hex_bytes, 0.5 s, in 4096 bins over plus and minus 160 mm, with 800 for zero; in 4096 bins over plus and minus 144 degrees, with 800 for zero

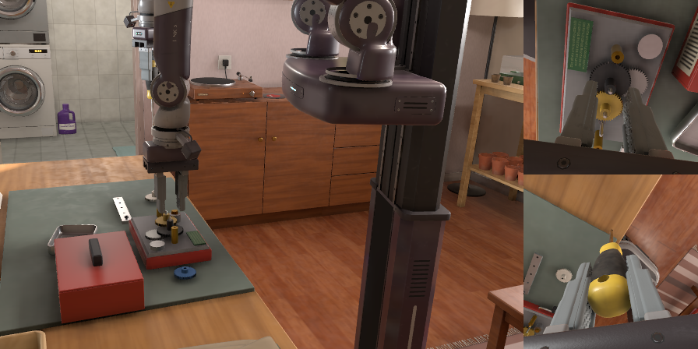R -282 207 1431, -1 100 0, 47 1 88, 32. L -160 386 966, -1 100 0, -92 -1 -39, 28. Base. Camera 1331, 1 31 95, 100 -4 0

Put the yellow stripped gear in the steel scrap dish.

800800800800800800FFF64E7F5809800800800B38800800800
